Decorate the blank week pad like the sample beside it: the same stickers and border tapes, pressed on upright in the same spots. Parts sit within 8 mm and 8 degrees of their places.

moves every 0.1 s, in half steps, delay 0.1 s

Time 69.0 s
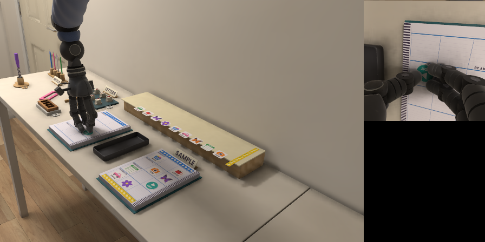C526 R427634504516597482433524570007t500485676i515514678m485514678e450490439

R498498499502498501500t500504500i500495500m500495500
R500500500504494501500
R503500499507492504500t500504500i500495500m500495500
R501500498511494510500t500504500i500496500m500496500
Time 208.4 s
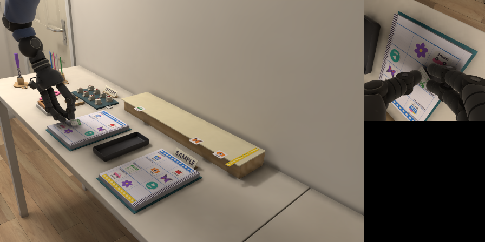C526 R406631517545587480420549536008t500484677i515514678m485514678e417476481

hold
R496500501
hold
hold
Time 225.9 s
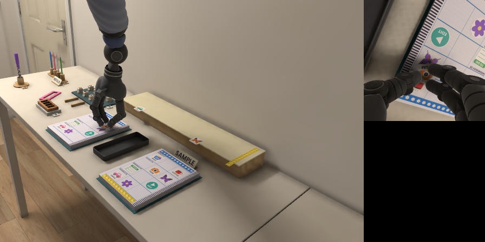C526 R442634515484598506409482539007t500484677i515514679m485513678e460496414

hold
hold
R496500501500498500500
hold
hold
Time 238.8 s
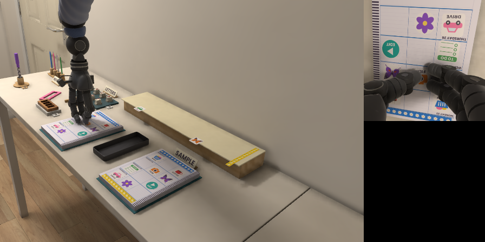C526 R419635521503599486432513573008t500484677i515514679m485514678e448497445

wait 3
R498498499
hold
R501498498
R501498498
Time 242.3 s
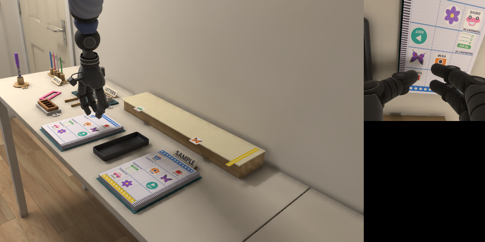C526 R434623511501599513427492568020t500478676i515520679m485520678e460492409

R576478437503486484500
R575482435502486482500e506480422
R575482435501488484500e503482423
R574484432503488484500e501490416
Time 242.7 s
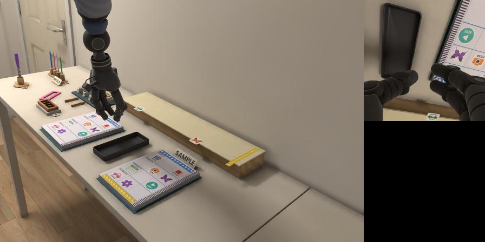C526 R452619497511598516420500559020t500478676i515520679m485521678e462487391

R574486430503490484500e499494411
R576484431503490486500e496496408
R574486432503488486500e493502409
R574486432503488484500e490504410
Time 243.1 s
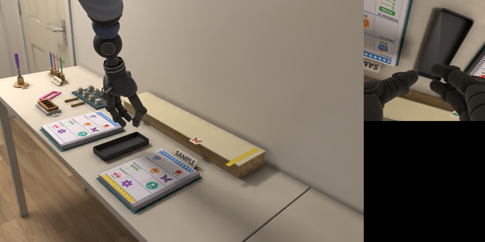C526 R470616482520596520415507552020t500478676i515520679m485521678e461484372

R574488432503490484500e488506411
R576488433503490486500e486526404
R576488433503488486500e483548395
R576490433503488484500e478536402
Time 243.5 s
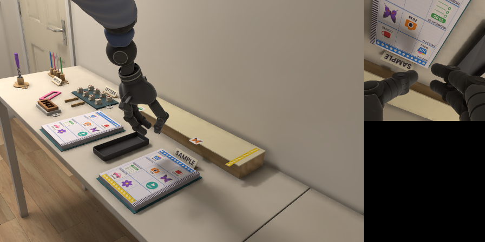C526 R487614467528593524412515545020t500478676i515520679m485521678e458486351

R578490433504488482500e475524411
R576486437504488482500e473520417
R576490437504488482500e473516425
R580490439504486482500
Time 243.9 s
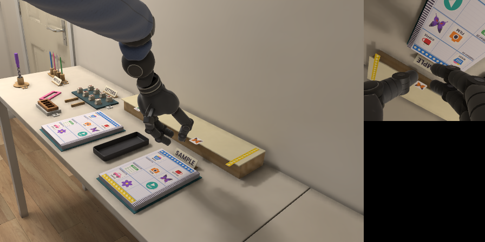C526 R505612452536589529410524537020t500478676i515520679m485521678e453492331

R583490444506484481500e469538424
R585492449508484477500e468552426
R579494459506482475500
R568496479506480475500
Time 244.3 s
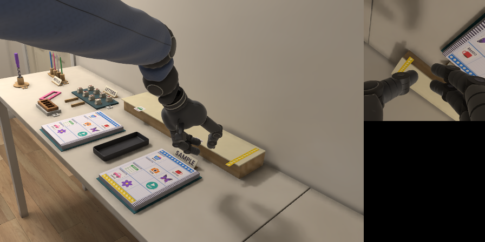C526 R524611440544581538411536527020t500478676i515520679m485521678e447498316

R552502501509484473500
R535512514513490473500
R521526520517494474500
R514536520516498478500
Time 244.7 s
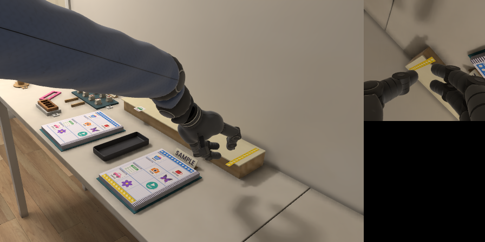C526 R536613440554569548417551520020t500478676i515520679m485521678e444504310

R509534518515498482500
R503526516511498487500e507524511
R497512509507500492500
R495500509
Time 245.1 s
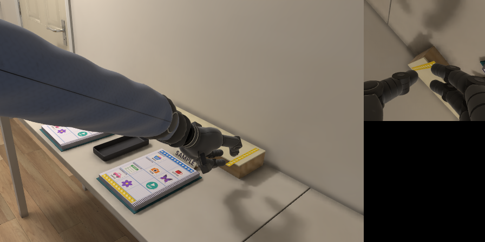C526 R539620443561558554423559524020t500478676i515520679m485521678e445511311

hold
hold
hold
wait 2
R497496503
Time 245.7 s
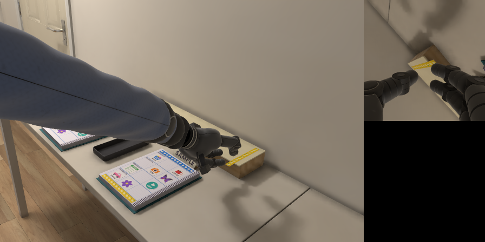C526 R539620444561557555423559524020t500478676i515520679m485521678e445512311

hold
hold
hold
R497510501
R501524503
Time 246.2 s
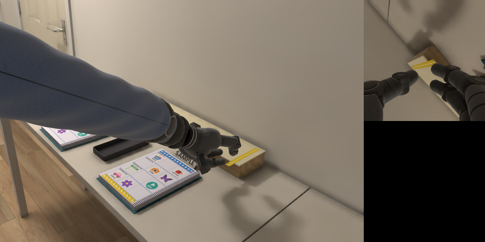C526 R539620444561557555423559524020t500478676i515520679m485521678e445512312

R506530508
R511528512500500500500
R512520515
R510510514
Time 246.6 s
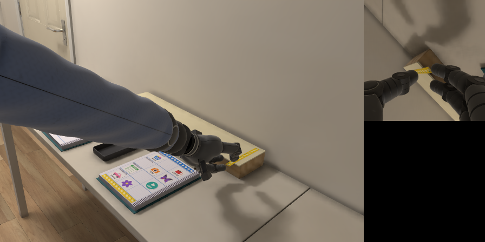C526 R540626445561557555423559524020t500478676i515520679m485521678e447515316

R511500512
R509498511t500504500i500494499m500495500
R504498508
R496500505t500504501i500494500m500495500
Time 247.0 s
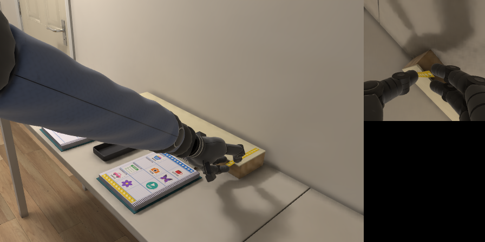C526 R543628448561557555423559524018t500479676i515519679m485520678e449516319

Rt500504500i500495500m500494500
R493498502t500505500i500495500m500495500
R493498502t500506500i500494500m500494500
R493500502t500505500i500495500m500494500
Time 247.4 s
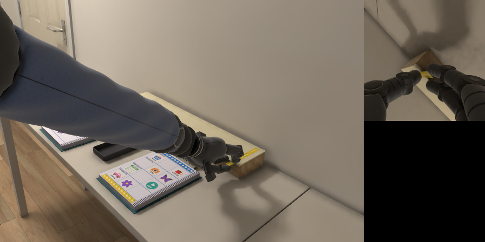C526 R543629449561557555423559524006t500484677i515512678m485513678e449516320

R493500502t500505500i500496500
R493498502t500502499i500498499m500498499
R493498502t500503499i500498499m500498499
R493500502
